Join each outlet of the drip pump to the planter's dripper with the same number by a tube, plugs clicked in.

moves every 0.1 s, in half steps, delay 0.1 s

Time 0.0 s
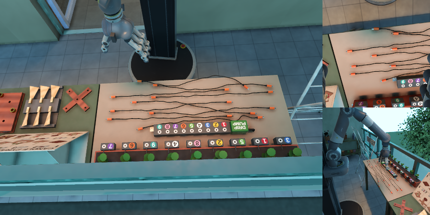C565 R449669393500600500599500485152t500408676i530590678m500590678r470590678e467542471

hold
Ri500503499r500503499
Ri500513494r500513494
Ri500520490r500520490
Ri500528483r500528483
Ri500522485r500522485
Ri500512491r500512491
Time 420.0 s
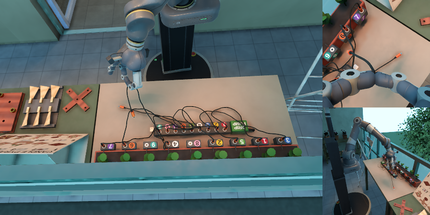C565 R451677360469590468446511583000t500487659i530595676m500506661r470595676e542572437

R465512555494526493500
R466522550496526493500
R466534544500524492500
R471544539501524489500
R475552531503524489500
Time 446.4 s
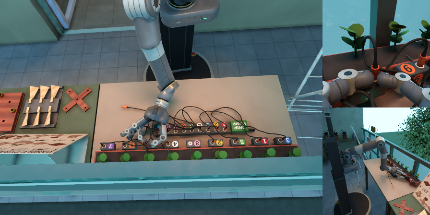C565 R466727310463525411408499538003t500484660i530608670m500511661r470595676e474616396

R501508502t500518487i500501499m500474482r500503499
R502502501t500510493i500505496m500486491r500514493
R502500501t500500497i500509493m500501498r500521488
Rt500496498i500519485m500507499r500516490
R499494498498502501500t500495498m500508500r500516489
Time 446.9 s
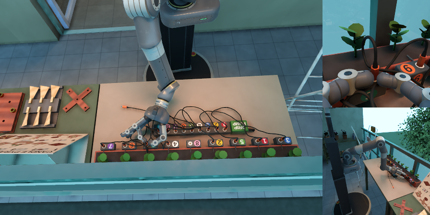C565 R466727310463526411408498538003t500484660i530608670m500511660r470607670e474615396

R497488495t500495499i500513489m500508500r500512490
R496484491498502499500t500496499m500504500
R496484491498504499500i500501499m500501500
R496484491m500499500r500503497
R497486490500502500500t500500501r500503497
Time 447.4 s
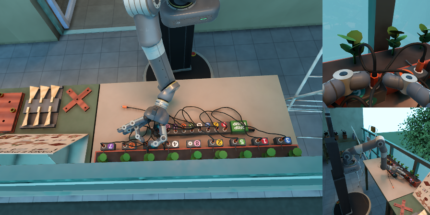C565 R465724309461525412409500541017t500479657i530625657m500519660r470620661e475613397

R497490495500502500500t500501501r500503497
Rr500503497
Rr500506494
Rt500501500
Rt500504500m500496500
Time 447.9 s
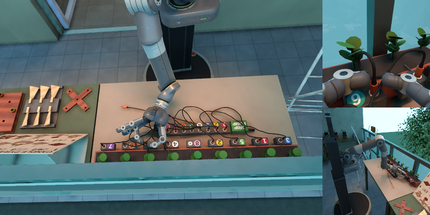C565 R465722307459525412409500542016t500479658i530625657m500518660r470618663e475612397

R499500498t500505500
R499500496m500496500
Rt500504500m500496500
Rt500504500m500496500
Rt500498500m500496500
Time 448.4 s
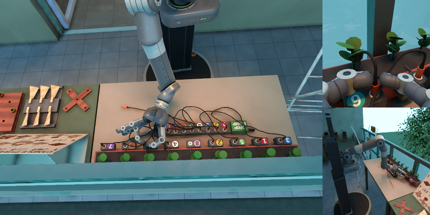C565 R465722307459525412409500542007t500484658i530625657m500514660r470619662e476612397

Rm500495500
Rt500503498i500499501m500495497r500505495
R500502500t500511494i500495504m500486491r500502498
R501506502t500518490i500493506m500478484r500498501
R501512504t500518490i500493506m500476483r500495504
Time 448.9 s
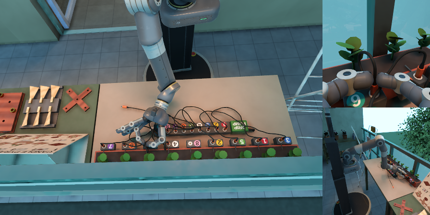C565 R464722307459525412409500542003t500484658i530624657m500510659r470619662e475612397

R499518504i500492506r500495504
R499522504i500492506r500497502
R500528506i500492506r500497502
R500532506i500492505
R500532508i500492505r500497502
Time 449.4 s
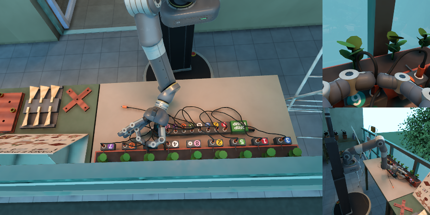C565 R465722307460524412409500541000t500487657i530612667m500510659r470610669e475613396

hold
R498532507i500494503r500497502
hold
Ri500495502
R500524506i500495502
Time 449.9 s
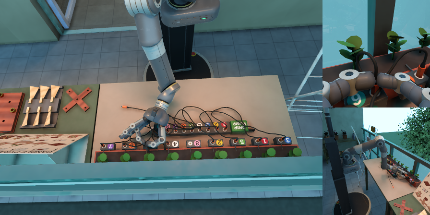C565 R465722307460524412409500541000t500487657i530601673m500510659r470606671e475613396

R501514504i500495502
R501506504
R502498501
hold
R502498499498500501500
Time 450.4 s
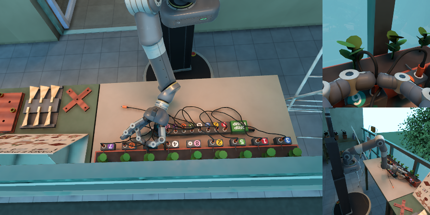C565 R465722307460525412409500542000t500487657i530596676m500510659r470606672e476612397

R500498500
hold
Rr500501499
R500502500t500510494i500507497m500483489r500505496
R500504500t500498499i500520489m500499497r500509493
Rt500490501i500518489m500510501r500513491
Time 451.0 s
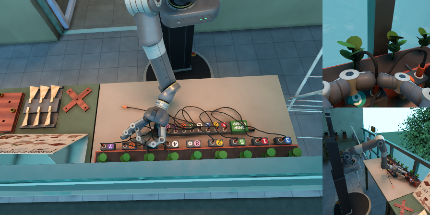C565 R465722307459524412409500542000t500487657i530597675m500510659r470607671e476612397

Rt500489501i500518488m500512501r500514489
Rt500489501i500514489m500513502r500511491
Rt500495501m500506501
Rm500501500
Rm500499500
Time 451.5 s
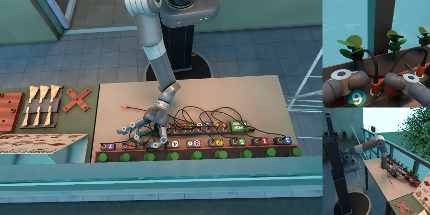C565 R465723307459525412409500542024t500476658i530623659m500523660r470624658e475613397

R501500502t500501500
R503498505
R504494509
R506488515
R506484521502500501500
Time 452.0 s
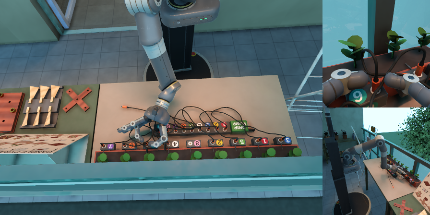C565 R466722308459525412409500542022t500476658i530623658m500522660r470624657e476612397

R506478530508496506500
R503472536516492512500
R500472539522490519500
R497474536526488520500
R494476534528488520500
